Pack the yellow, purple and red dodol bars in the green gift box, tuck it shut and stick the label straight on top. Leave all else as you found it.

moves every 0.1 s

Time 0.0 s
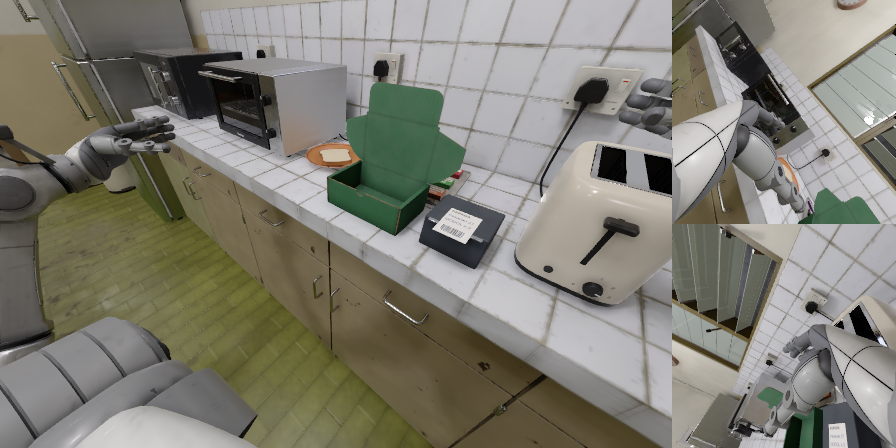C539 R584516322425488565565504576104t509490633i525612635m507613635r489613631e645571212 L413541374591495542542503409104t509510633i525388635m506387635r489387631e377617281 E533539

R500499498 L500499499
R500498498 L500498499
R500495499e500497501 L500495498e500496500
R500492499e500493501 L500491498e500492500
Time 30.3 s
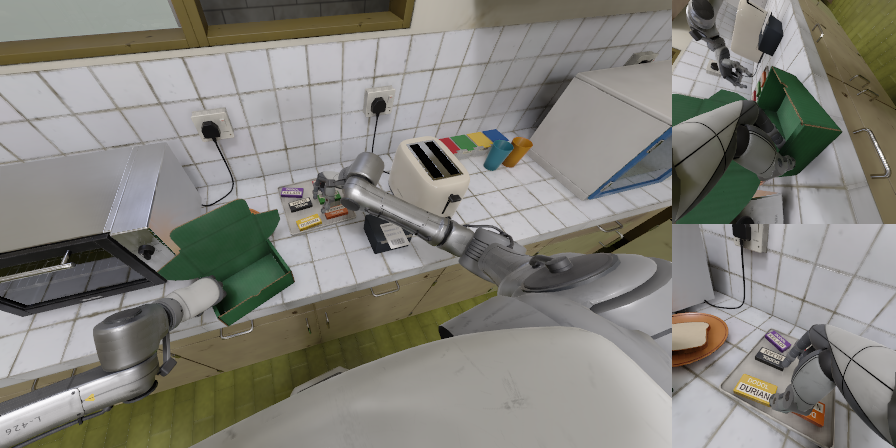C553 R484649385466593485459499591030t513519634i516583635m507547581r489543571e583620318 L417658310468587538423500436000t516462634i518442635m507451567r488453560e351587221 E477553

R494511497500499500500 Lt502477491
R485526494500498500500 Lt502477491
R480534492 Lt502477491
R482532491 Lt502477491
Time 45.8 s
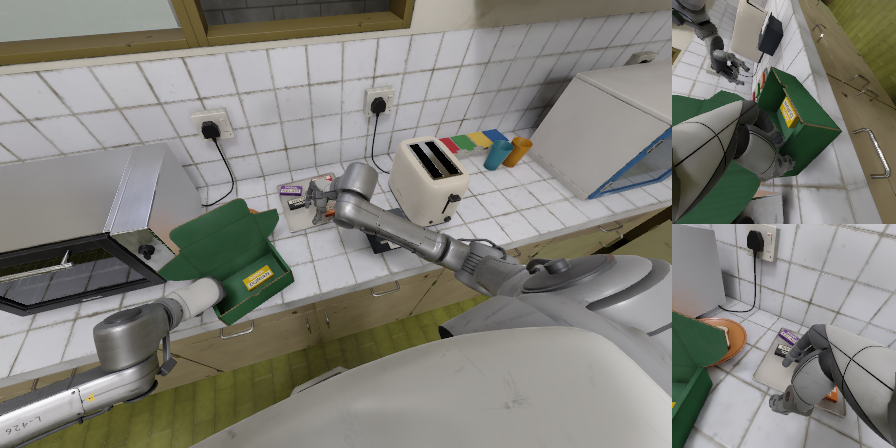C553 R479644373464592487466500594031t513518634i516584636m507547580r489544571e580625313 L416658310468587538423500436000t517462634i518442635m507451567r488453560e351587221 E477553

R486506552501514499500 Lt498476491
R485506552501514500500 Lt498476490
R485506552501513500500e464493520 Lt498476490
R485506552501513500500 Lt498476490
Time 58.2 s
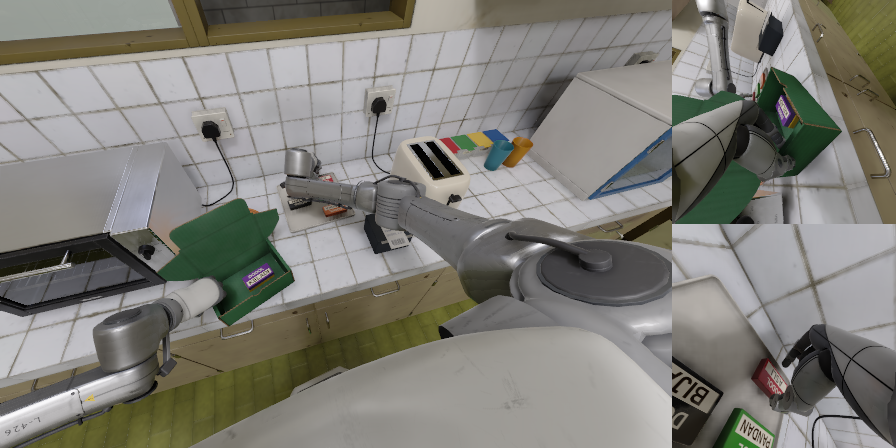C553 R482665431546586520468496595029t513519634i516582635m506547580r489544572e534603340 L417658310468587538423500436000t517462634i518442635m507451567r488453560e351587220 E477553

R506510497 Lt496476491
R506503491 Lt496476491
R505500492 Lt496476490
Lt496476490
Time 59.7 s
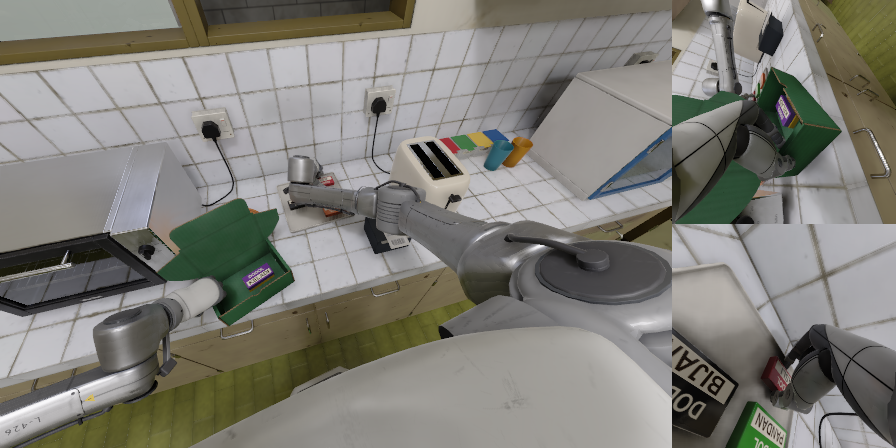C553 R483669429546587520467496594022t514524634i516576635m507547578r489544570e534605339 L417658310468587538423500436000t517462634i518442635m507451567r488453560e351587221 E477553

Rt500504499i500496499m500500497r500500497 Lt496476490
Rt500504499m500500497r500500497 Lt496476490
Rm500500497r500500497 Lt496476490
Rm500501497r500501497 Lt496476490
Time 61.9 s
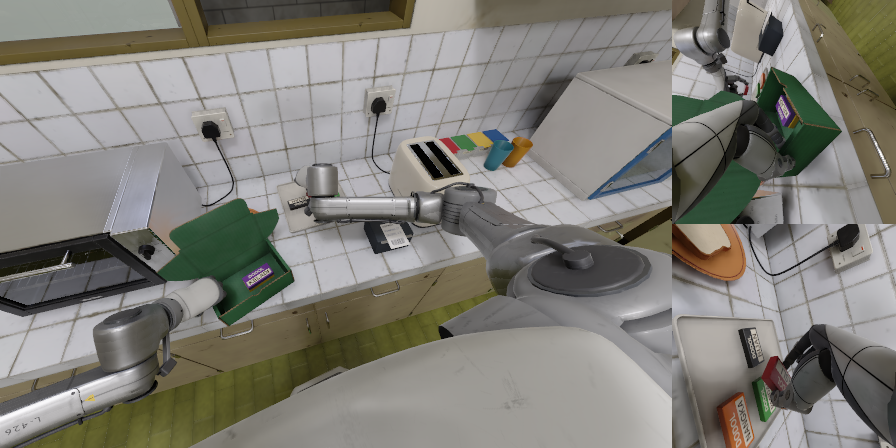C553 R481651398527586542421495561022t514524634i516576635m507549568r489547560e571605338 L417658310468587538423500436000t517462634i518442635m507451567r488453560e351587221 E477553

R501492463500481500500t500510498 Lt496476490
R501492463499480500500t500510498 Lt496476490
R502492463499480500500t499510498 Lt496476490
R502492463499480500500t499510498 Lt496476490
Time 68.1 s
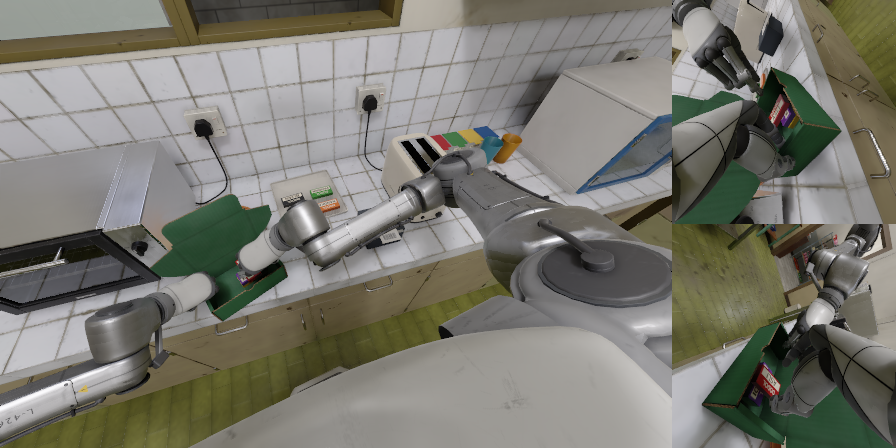C553 R446647328466587537421496438032t513517634i516584635m507547580r489543571e564590348 L411658314468587538424500435000t517462634i518442635m507451567r488453560e350584221 E477553

L486499507500498501500t496476491 B485495494
L486499507t496476491 B485495494
L486499507500498500500t496476490 B485495494
L486499508t496476490 B485495494
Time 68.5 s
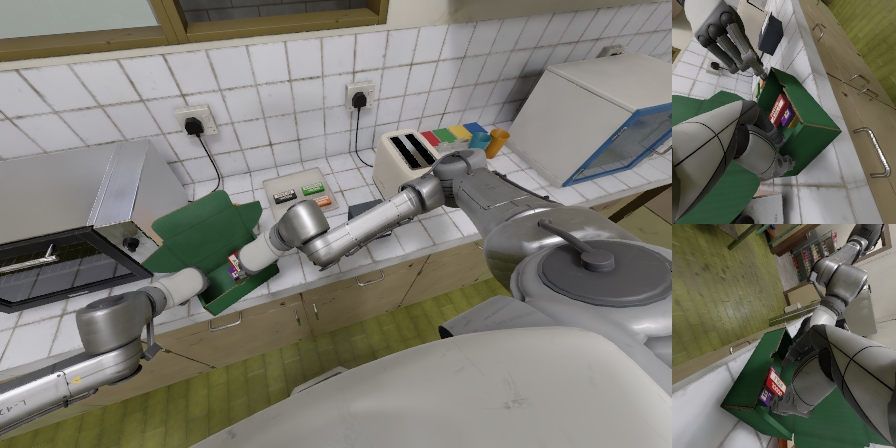C553 R446647328466587537421496438032t513517634i516584635m507547580r489543571e565590348 L405658316467587537426500433000t517462634i518442635m507451567r488453560e349582221 E477553

L487499507500499500500t496476490 B485495494
L488499506t496476490 B486495494
L489499505500499501500t496476490 B488496495
L491499504t496476490 B490496496
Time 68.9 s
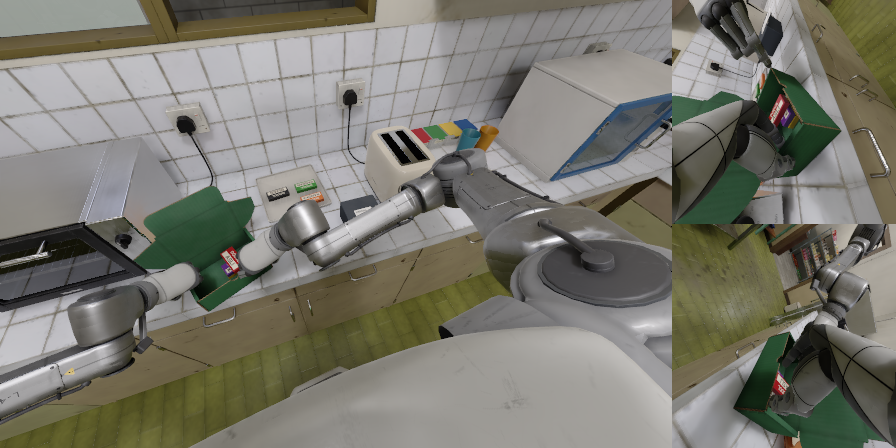C553 R446646328466587537421496438032t513517634i516584635m507547580r489543571e564590349 L399658320466587536427500432000t517462634i518442635m507451567r488453560e348580222 E477553

L492499504500499500500t495477490 B491497496
L494499503t495477490 B493498497
L497499502501499500500t495476490 B496499498
Lt495476491
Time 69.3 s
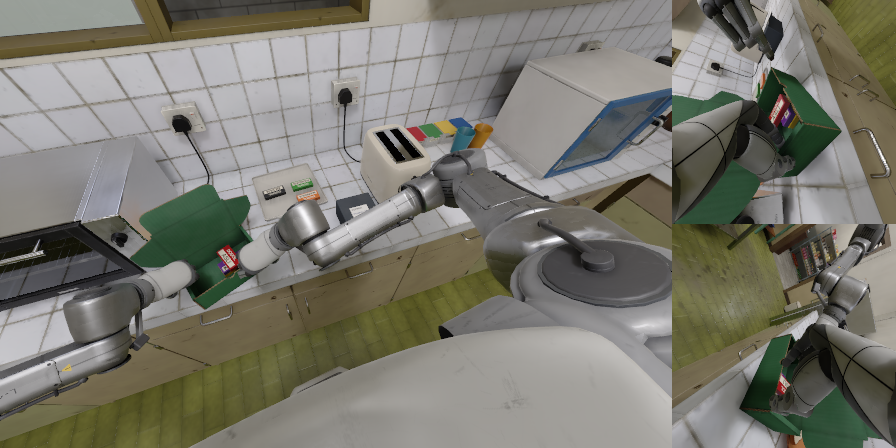C553 R446646328466587537421496438032t513517634i516584635m507547580r489543571e564590348 L397658321466587537427500431000t517462634i518442635m507451567r488453560e348579221 E477553

Lt495476491
Lt495476491
Lt495476491
Lt495476490
Lt495476490
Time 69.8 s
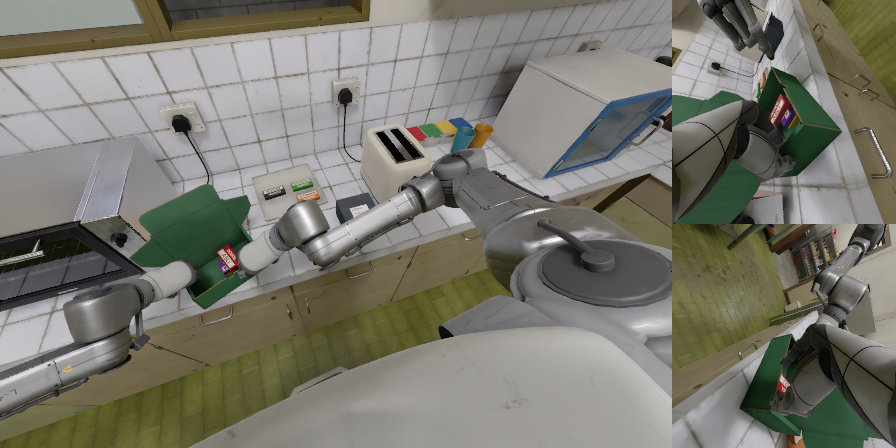C553 R446647328466587537421496438032t513517634i516584635m507547580r489543571e565590348 L397658321466587537427500431000t516462634i518442635m507451567r488453560e349579221 E477553

Lt495476490
Lt495476490
Lt495476490
Lt495476490
Lt495476491
R502498500500501500500t500503500i500497500 L503499500500501500500t497469487i505527486
R505497502499503500500t501506500i500495500 L508499502500502500500t497468485i506529484
R508495504498507499500t501509500i500495500 L516499505500504500500t497467485
R513493507497512499500t501504500i500495500 L526499509500507500500t497467485
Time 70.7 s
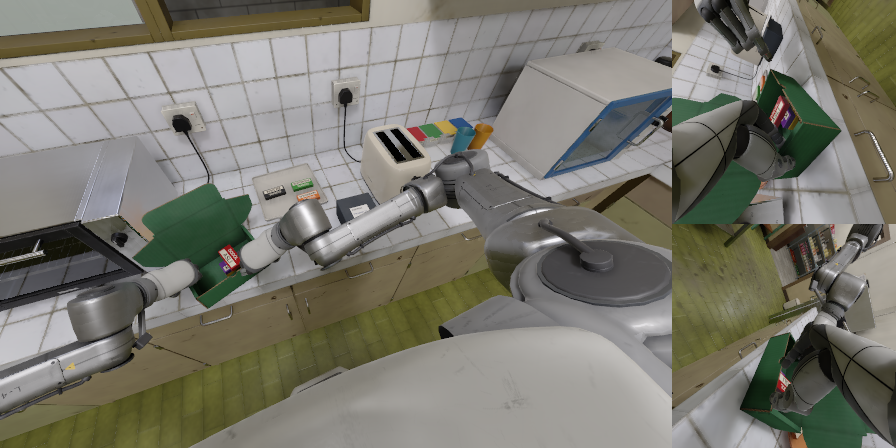C553 R447646329469587537418496442024t514523634i516579635m507547580r489543571e567591347 L400658322467587538425501433000t516462634i518443635m507451567r488453560e349580223 E477553

R516491510496516498500t500503500i500495500 L533499512500509501500t497467485
R518489512496517498500t500502500i500496500 L537499514500510501500t497468485
R519489512496518498500t500501500i500498500 L538499516500511500500t497468485
R519489512496518498500t501509498i501491498m500500498r500500499 L536499517500511500500t497468485
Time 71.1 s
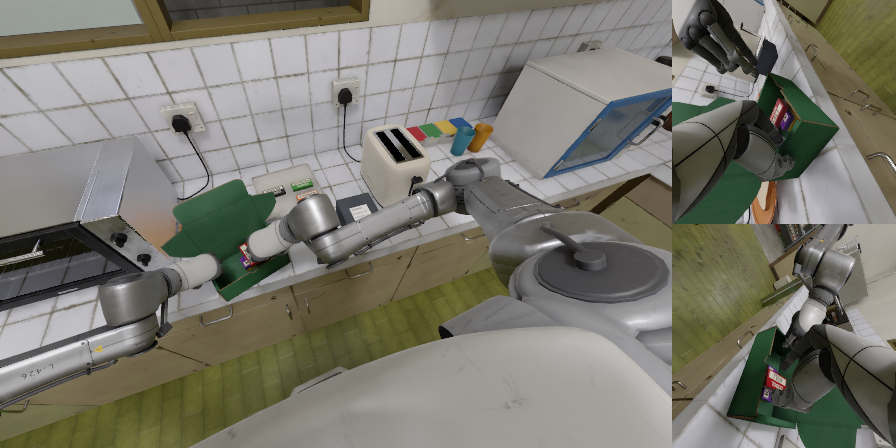C553 R454642334480590538407495463019t515526634i516575635m507547580r489543571e572593344 L414658328472586542417500444000t517462634i518442635m507451567r488453560e351582234 E477553

R518489511496519498500t500501500i500499500m499500500r500500501 L534499519500511500500t497468485
R518488512496519497500t500503500i500496500r501500500 L533499522500510500500t497468485
R519489512496518497500t500508498i501492498m500500498r500501498 L532499524499510500500t497468485
R519489513496518498500t500499500i500502500m500500501r500500501 L531499524499510500500t497468485i506530484
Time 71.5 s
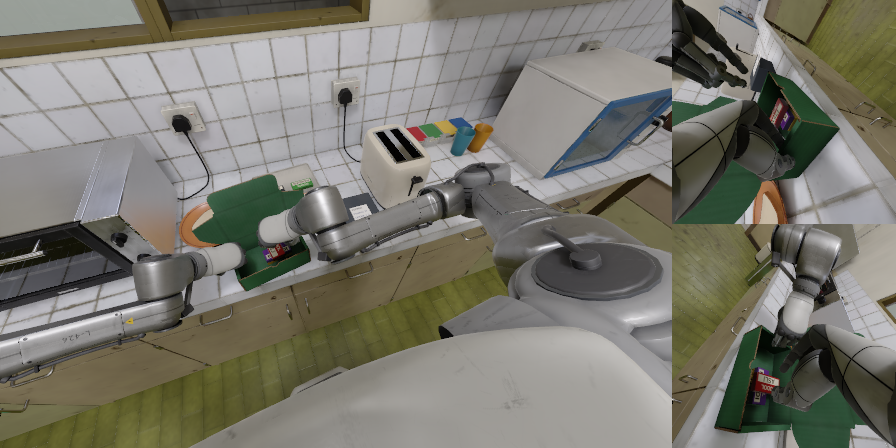C553 R462638339493593536401497490010t516532633i517568635m506547579r490544570e576594343 L427658337478587545410500457000t517461634i518442635m507451567r488453560e356583249 E477553

R518489513496518498500t499496501i499505501r500500501 L528499525500510500500t497468485e515492540
R518490512496518497500m500500502 L525499524500510500500t497468485e515489538
R518489512496518497500 L521499525500510500500t497468485e515485537
R518489513496519497500 L518499525500510500500t497468485e516484536
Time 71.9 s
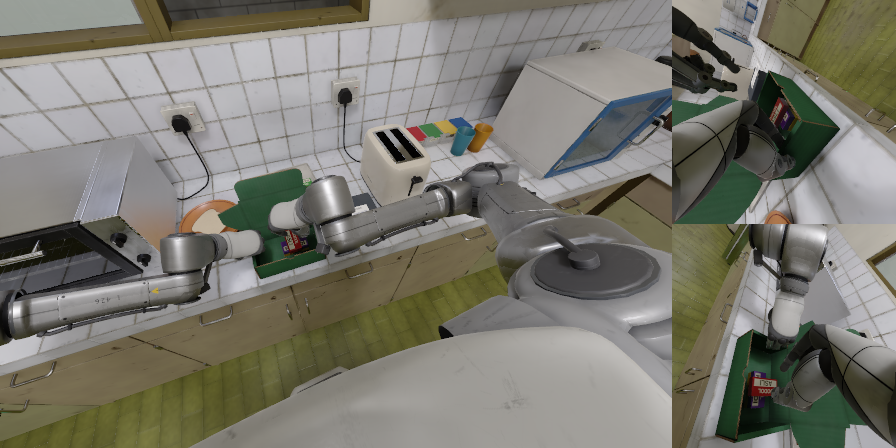C553 R470634344505595530401500516016t515528634i517573636m507547580r489544571e579593342 L438658347485587548404500471000t517462634i518442635m507451567r488453560e362578264 E477553

R518489512496518498500 L516499524500508500500t497468485e517486533
R517488512496518499500 L515499522500505500500t497468485e516490527
R513488513497517501500 L512499517500501500500t497468485e514497519
R508487513500514505500 L508499510500495500500t497468485e508506507
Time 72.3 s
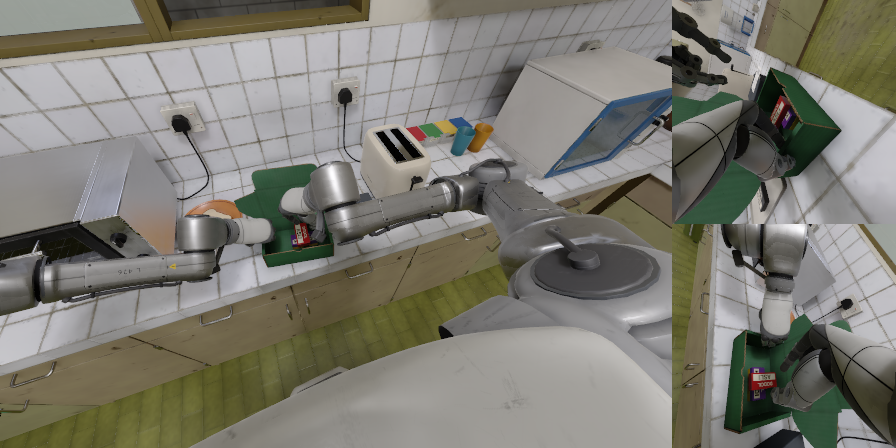C553 R477629349512597521409503540016t515528634i517573636m507547580r489544571e581592342 L444658356489587548402499478000t517462634i518443635m507451567r488453560e368574275 E477553

R502486512503512509500 L504499504501492500500t497467485i505529485
R498486511505511512500 L502499500501492500500t497467485
R495485511507511514500 L501499499500495500500t497467485
R494485511507510515500 L500499499500497500500t497467485
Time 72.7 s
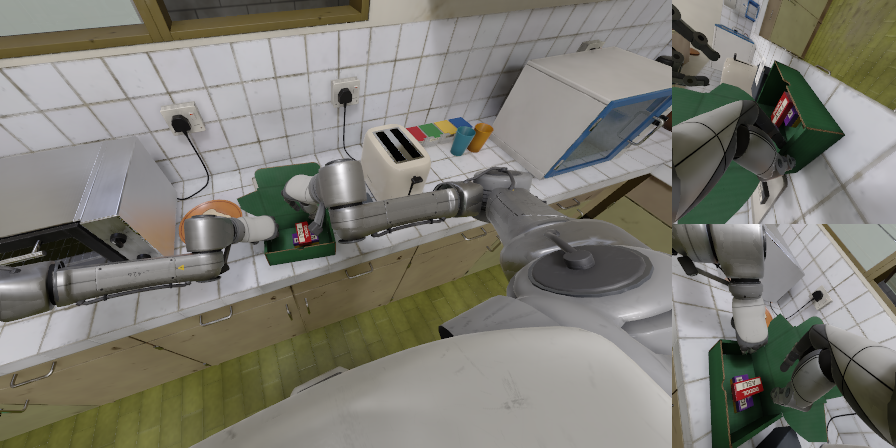C553 R476623355501597526418486555016t515528634i517573636m507547580r489544571e583596339 L445658358484587547405500469000t517462634i519443635m507451567r488453560e369579274 E477553

R493486511507510515500e501516490 Lt497467485i504528485
R493487511507510515500 Lt497467485
R493486511507510515500 L500499499t497467485
R494486511507510515500 Lt497467485
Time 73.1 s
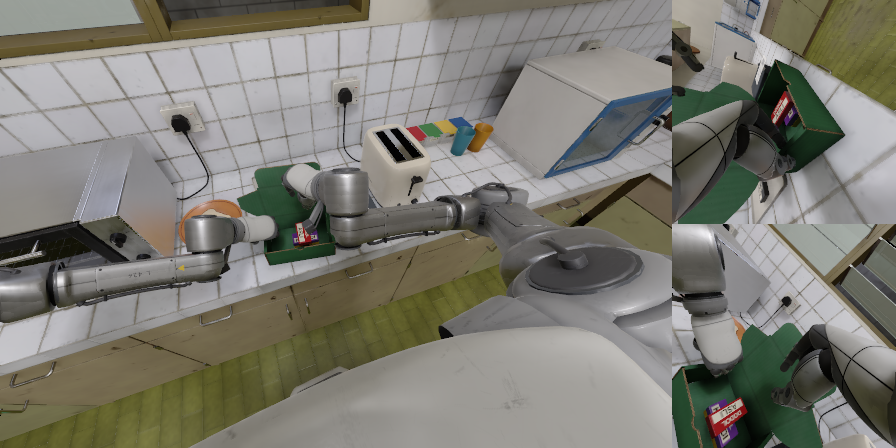C553 R473617360485592535432464563016t515528634i517573636m507547580r489544571e583603334 L445658358484587547405500468000t517462634i519443635m507451567r488453560e369579274 E477553

R494486511507510514500 Lt497467485
R493486512508510514500 Lt497467485
R492486511508510515500 Lt497467485
R493487511507511515500 Lt497467485
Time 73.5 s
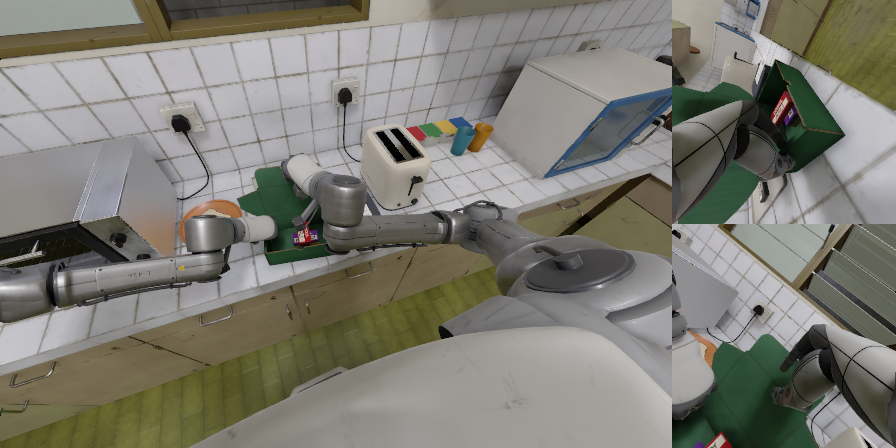C553 R470611366472584547450446568016t515528634i517573636m507547580r489544571e580611328 L445658358484587547405500468000t517462634i519443635m507451567r488453560e369580274 E477553

R493487511507510515500 Lt497467485
R493488510507510514500e486516489 Lt497467485
R494489508506508512500e487513491 Lt497467485
R496492506504506509500e489510493 Lt497467485
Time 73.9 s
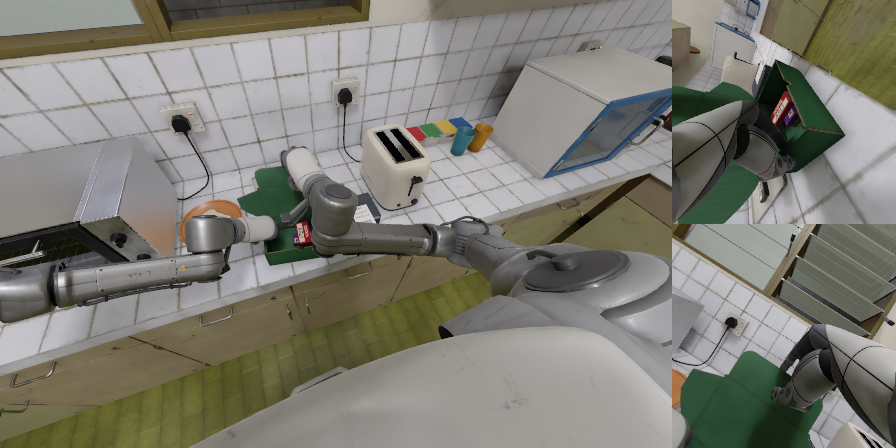C553 R467606371464573558472432568016t515528634i517573636m507547580r489544571e574619324 L445658358484587547405500468000t517462634i519443635m507451567r488453560e369580274 E477553

R498495503503504505500 Lt497467485
R499497501 Lt497467485
Lt498467485
Lt498467485
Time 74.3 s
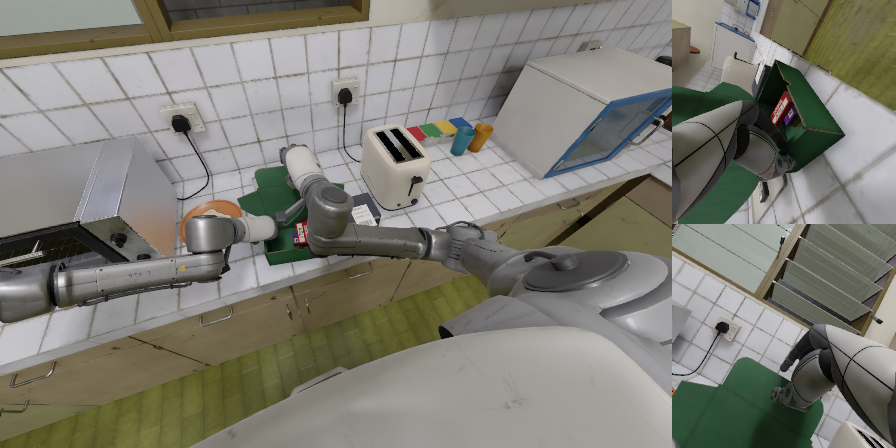C553 R466605373463570561477429567016t515528634i517573636m507547580r489544571e573620322 L445658358484587547405500468000t517462634i519443635m507451567r488453560e369580274 E477553

Lt498467485
R500499500500501500500 Lt498467485
R500499502500503501500 Lt498467485
R500500505500506501500 Lt498467485
R500502507500508500500 Lt498467485
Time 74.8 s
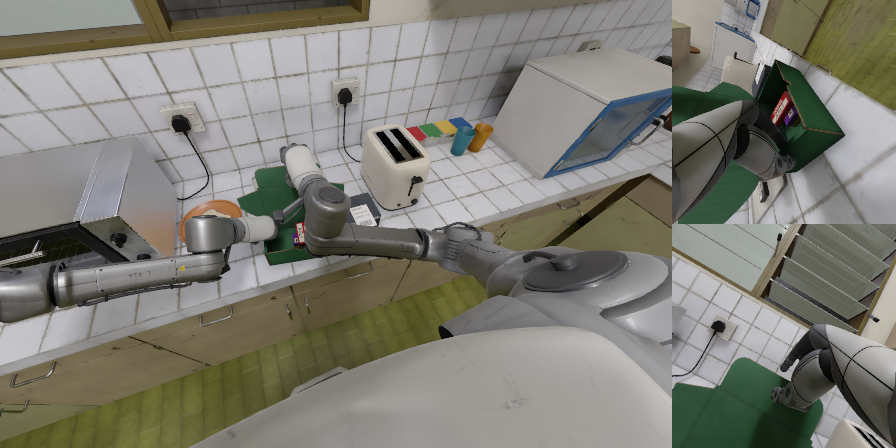C553 R466605374465570563481429568016t515528634i517573636m507547580r489544571e570621322 L445658358484587547405500468000t517462634i519443635m507451567r488453560e369580274 E477553

R499504507501508500500 Lt498467485
R499508505501506500500 L500500499t498467485
R500510502503503500500t501504500i500496500 L501501499t498467485
R501509499506501501500t501506500i500495500 L501503499t498467485
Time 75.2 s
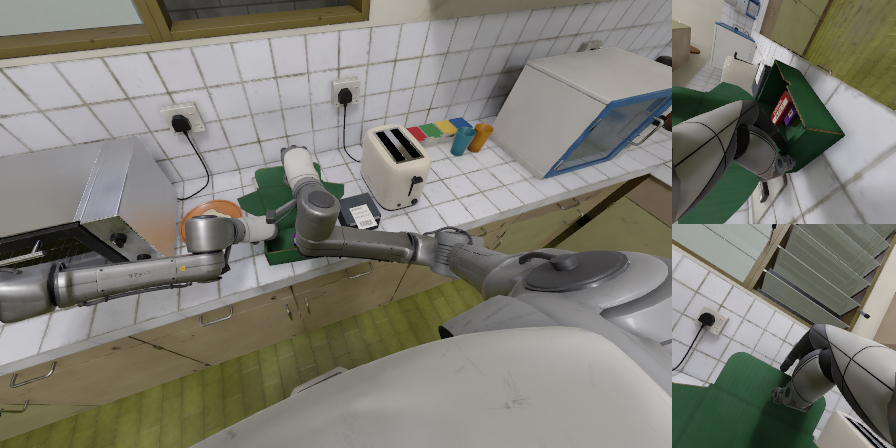C553 R466608377471569567486428568015t515528634i517572636m507547580r489544571e567624320 L445658358484587547405500468000t517462634i519443635m507451567r488453560e369580274 E477553

R502506497509500502500i500494500e507502496 L500504499500500500500t498467485
R502504495510500502500t501504500i500494500e508502496 L500504499t498467485
R501503494512500502500t500504500i500494500e507503495 Lt498467485
R501502493513500503500t501504500i501494500e507503493 L500504499t498467485
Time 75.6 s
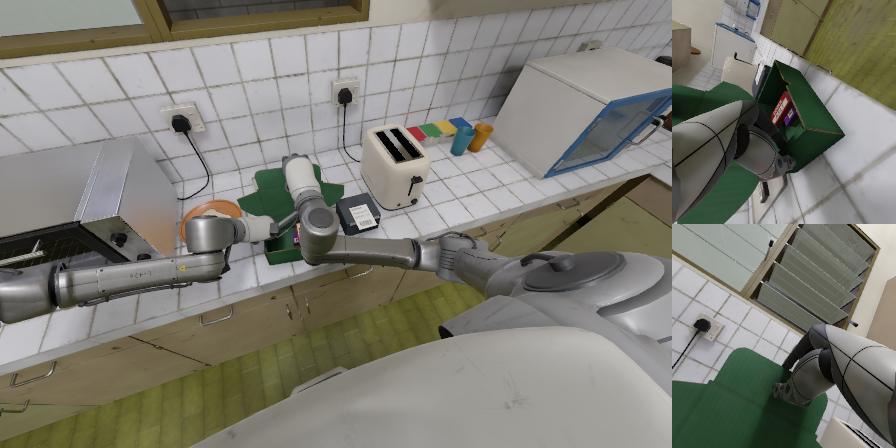C553 R466610376470559574488420559006t516534634i517566636m507547580r489544571e569625318 L445658358484586548405500468000t516462634i519443635m507451567r488453560e369580274 E477553

R502504492514500503500t500503499i501494498e507503493 Lt498467485
R502505491515500503500t501515495i503482493m500500498r500500498e507502494 Lt499467485
R502506491516500503500t503526490i505472487m500500496r500500497 Lt499467485
R502507492516499503500t503531486i506470485r500500497 Lt499467485
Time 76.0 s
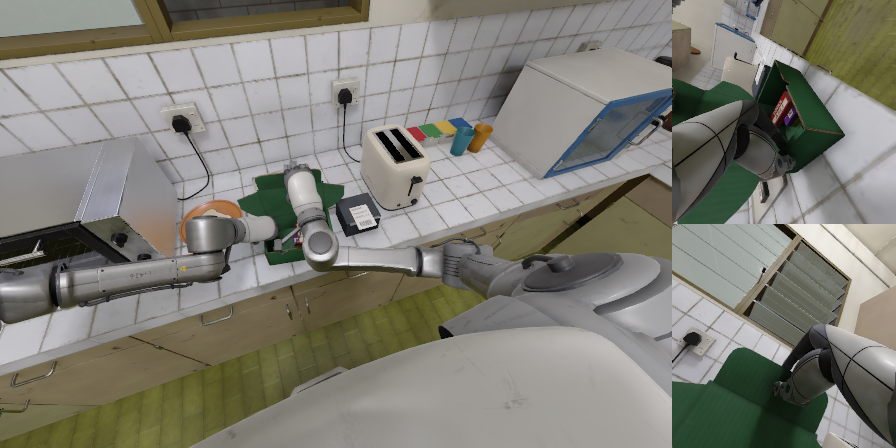C553 R467611373468539586492408539001t516536634i518560634m507547578r490544569e572626315 L445658358484586548405500468000t516462634i519443635m507451567r488453560e369580274 E477553

R502509492516499503500t503531486i505474487m500500497r500500497 Lt499467485
R502509492515500504500t503530486i504479490m500500497r500500497 Lt499467485
R502510491515500503500t503529487m500500497r500500497 Lt499467485
R501511491514500503500t503527488m500500497r500500497 Lt499467485
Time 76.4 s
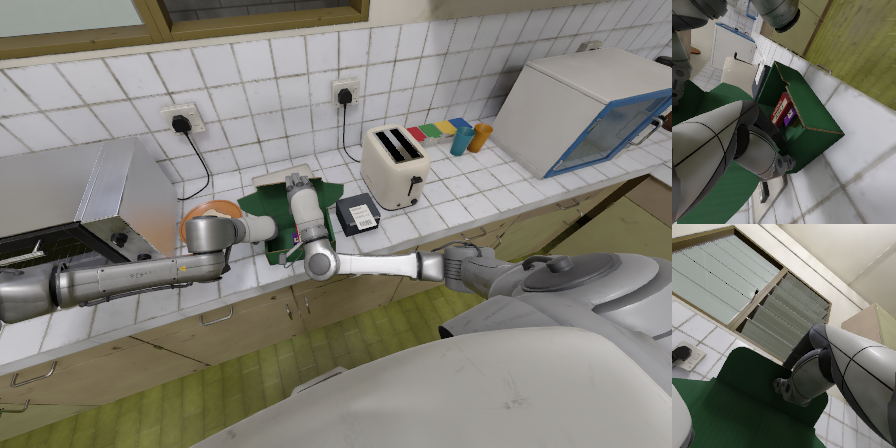C553 R468614369466519592496402519000t517541632i518557633m507547574r490544566e573627314 L445658358484586548405500468000t517462634i519443635m507451567r488453560e369580274 E477553

R501512493512500502500t502525489i504477489m500500497r500501497 Lt499467485
R501513495510500502500t502524489m500500497r500501497 Lt499467485
R500512496508500502500t502524489i505475488m500500497 Lt499467485
R500512497505500501500t502524489i504474487m500500497r500501498 Lt499467485
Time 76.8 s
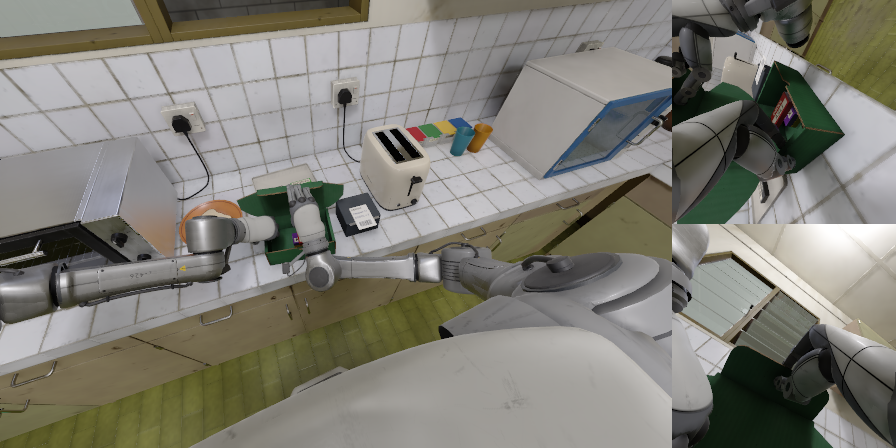C553 R468618367466504594500400504000t518544632i518558634m507547571r489545562e571628314 L445658358484586548405500468000t516462634i519443635m507451567r488453560e369580274 E477553

R500510498503500500500t502523490m500501497 Lt499467485
R500508499502500500500t502523489i505474487r499501499 Lt499467485
R500505500t502524489r499501499 Lt499467485
Rt502524488 Lt499467485
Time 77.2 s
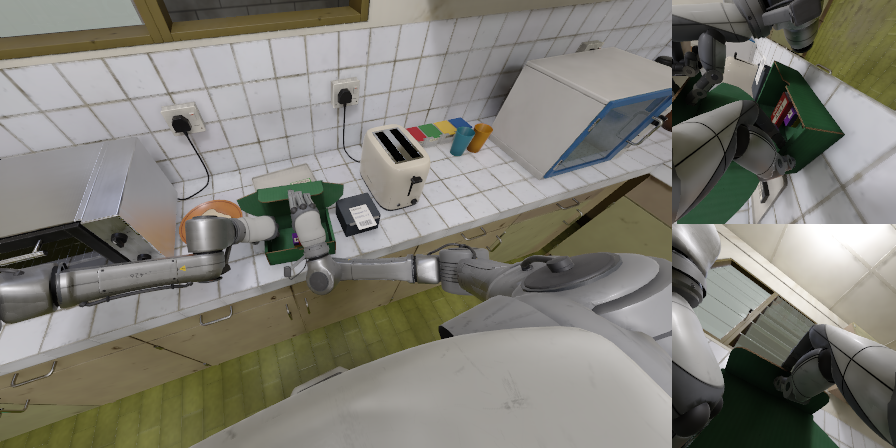C553 R468621366465500594500400500000t518543632i518556634m507548568r489546560e570628314 L445658359484586548405500468000t516462634i519443635m507451567r488453560e369580274 E477553

R499501500500500500500t502525488 Lt499467485
Rt502525488 Lt499467485
Rt502525488 Lt499467485
R499499501499500500500t501514495i502486494 Lt499481493i502516493
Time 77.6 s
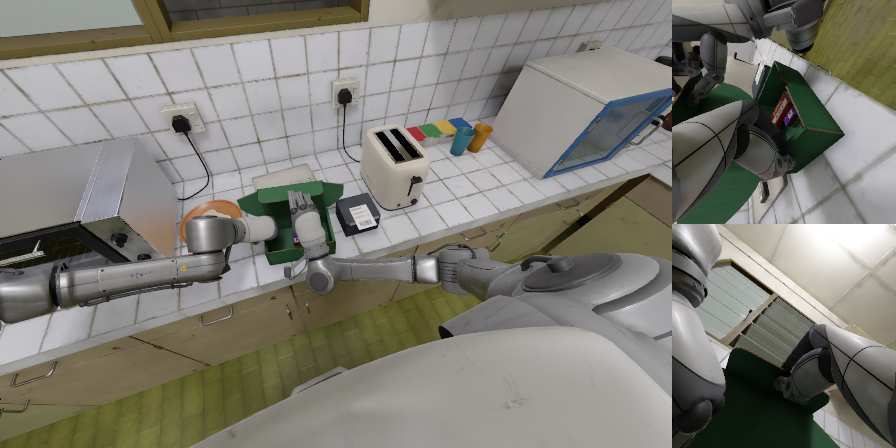C553 R468621366465499594500400499000t517543632i518556634m507548568r488546560e570628314 L445658358484586548405500468000t516462634i519443635m507451567r488453560e369580274 E477553

R499498501497500499500t500501500i500499500 L500503499500502500500t500498500i500502500
R499495502495500499500t500500499i500501500 L499502499500504500500t500501500i500499500
R500492503492500499500t500500499 L499501499499504500500
R500489504490499498500t500499500i501499499 L499500499499504500500t500500499i500499499
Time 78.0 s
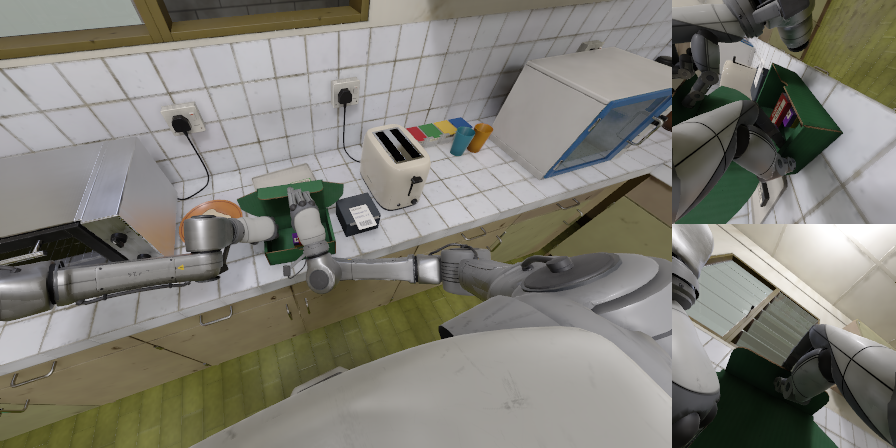C553 R468619366465506594499400506000t517543632i518560635m507548568r488546560e572628313 L445659358486586548404500472002t516464634i519441636m507451567r488453560e369578275 E477553

R500488503489499497500t500498500i501499499e506497503 L500500499500503500500
R500488503488500497500t499495500i500502499 L500500499500503500500t500504500i500496500
R499489503488500498500t498490501i498510500m500499505r500498505 L501499499500503500500t499507500i499489500m500501505r500502505
R499490503488500498500t498490502i498513501 L500498499500503500500t499507500i498487500r501503507
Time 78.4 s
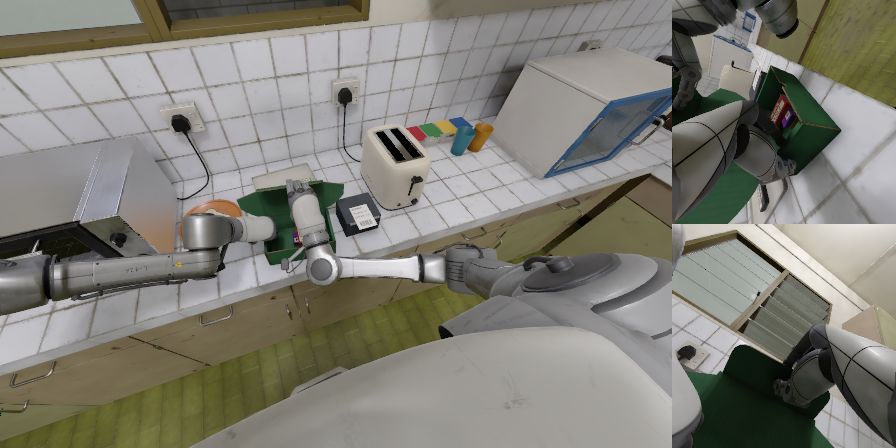C553 R468615368465523591495403522003t516537632i518564634m507548569r489546561e574627313 L445658358488587549403500476008t516468634i519436635m507452569r488454561e369576276 E477553

R500490502489500498500t499492502i498512501m500499508r501499506 L500500498500503500500t499503500i498492500m500501508r501503507
R501488499489500498500i499504501m500500505r501499506 L500498498m500500505r500501505
R502486495490500498500m500501504r500499505 L501493498m500499504r500500504
R503484491492500498500t500499500i500498500m500500502r500499504 L501486498t500499500m500500502r500500503
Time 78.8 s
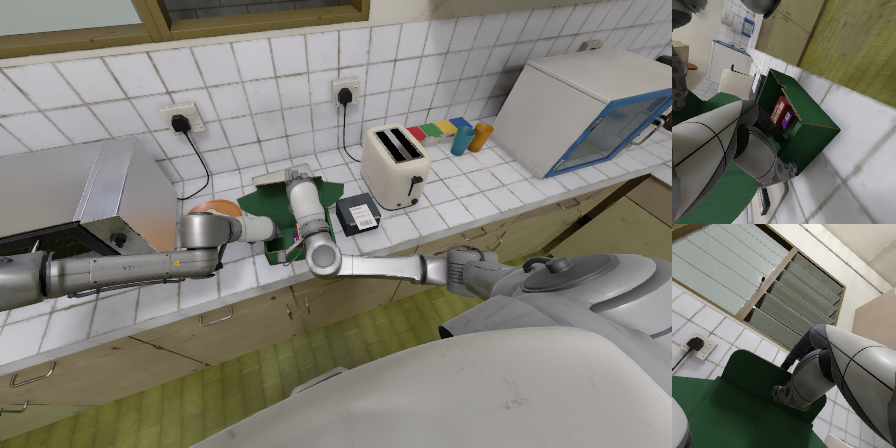C553 R468612368466538586492408538015t515529634i516574636m507547576r489544569e574628311 L445658358490587549402500479015t515471634i517428635m507452576r489456570e368574276 E477553

R506482488492501499500m500500502e498501499 L501479497m500500502
R512484488491502502500m500500502 L499474496499498498500m500500502
R521490493488503505500m500500502 L498473496498493495500m500500502
R532497498485505508500m500500502 L495476497496486491500
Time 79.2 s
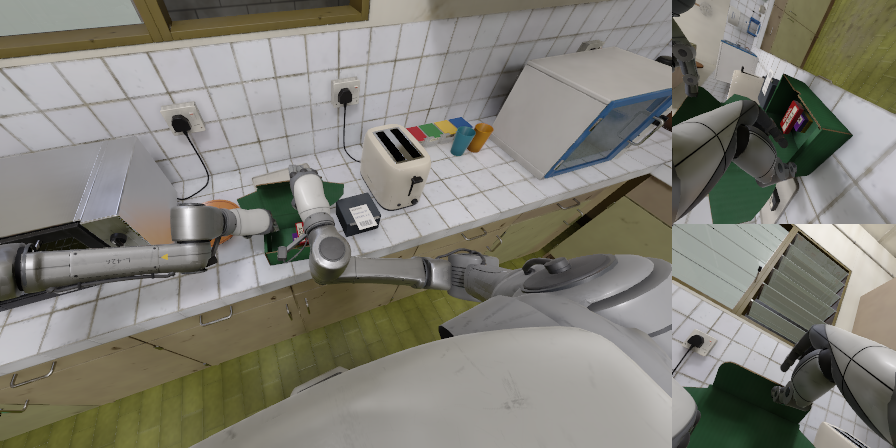C553 R473607364466549580495414551015t515529634i516573635m507547579r489543571e575629309 L445648357490588547403503475014t515470634i517428635m507453579r489456571e366568275 E477553

R541503503483507511500e519504482 L492480498494480487500m499500502
R545506506481508513500e521503481 L490483498493475484500
R544507508480509514500e519502482 L489484499492473482500m500500501
R538507509480509514500e512502485 L487485499492472481500
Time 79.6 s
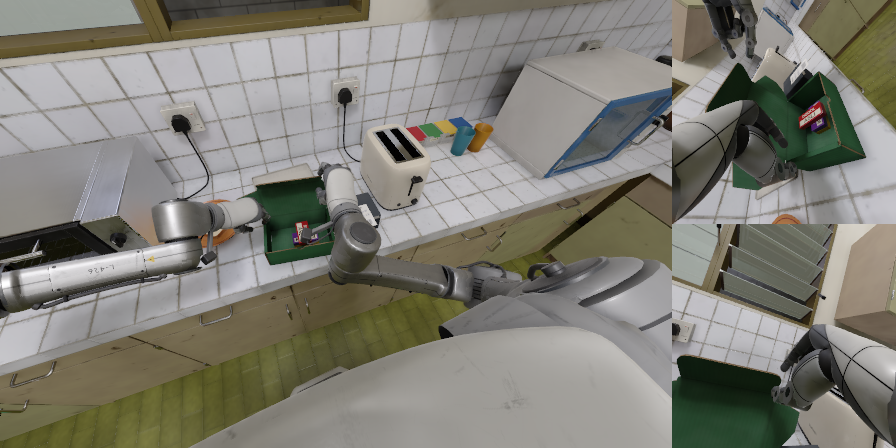C553 R490609366463563568515432571015t515529634i516573635m507547580r489543571e584631301 L441641356496593535419518444014t515470634i517428635m507453580r489456571e361575266 E477553

R530507511480509513500e504503490 L487485499492472481500
R524508514480509513500e496504495 L487486498492472482500
R519508515480509513500e491504499 L488485499492472482500
R517507516480510513500e489504502 L488486499492472482500
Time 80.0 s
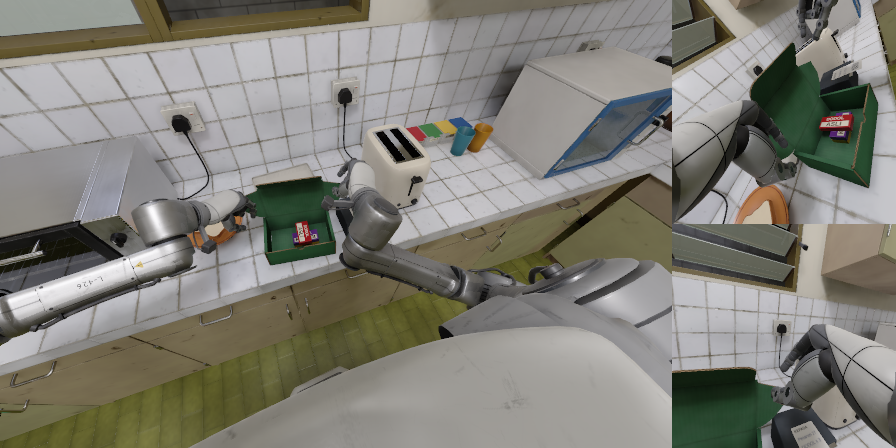C553 R500613371457573553534459585015t515529634i516573635m507547580r489543571e585632298 L436635355510596524454526415014t515470634i517428635m507453580r489456571e360585257 E477553

R517507516480509513500e488503504 L489486500493472482500
R516507516480509513500e488502505 L489487502493472483500
R515507516480509513500e486502507 L491488504492472482500
R511507516480509513500e483501510 L491489506492472482500
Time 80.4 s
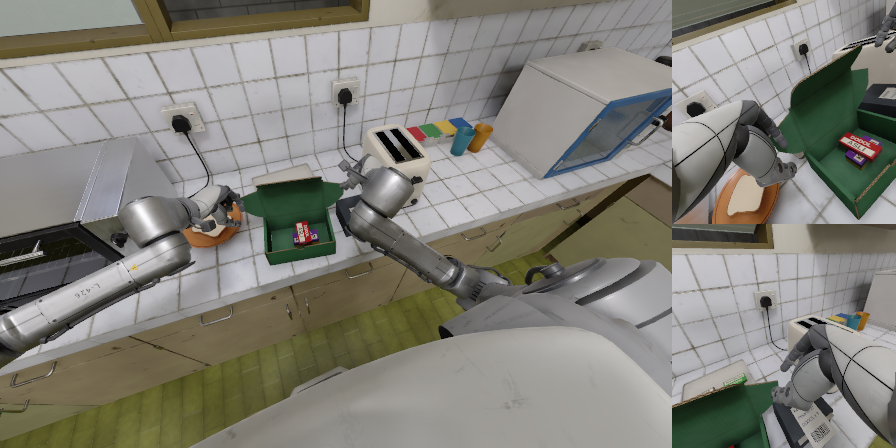C553 R506617377447577536549493587015t515529634i516573635m507547580r489543571e580633299 L432630356527594521499522402014t515470634i517428635m507453580r489456571e362593252 E477553

R507508516480509513500e479501513 L491491507492472482500
R502506517480508513500 L492491507492472482500
R499505516481508512500 L492490507492472482500e512513507
R498504513484507510500 L493490506492472482500
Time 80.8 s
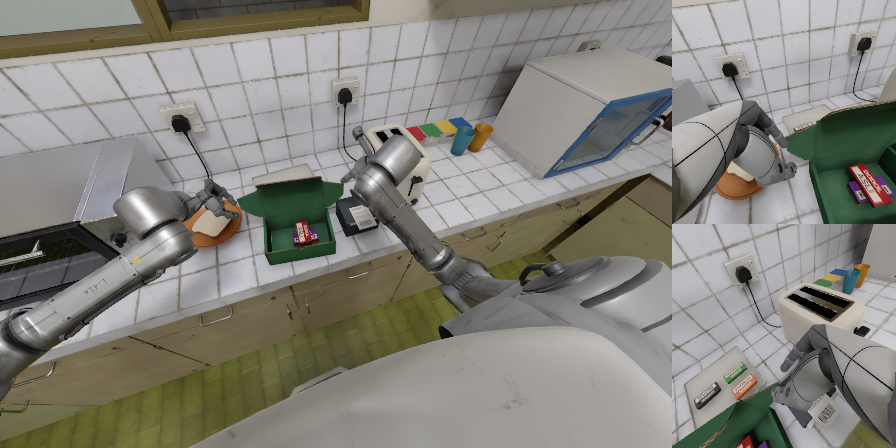C553 R507620383436574521557527578015t515529634i516573635m507547580r489543571e572633304 L428625359542587524541505409014t515470634i517428635m507453580r489456571e366600252 E477553

R498503509489505508500 L493490506492472482500
R499502505493503505500 L494492507492473483500
L496494510492474484500
L499495512492475484500
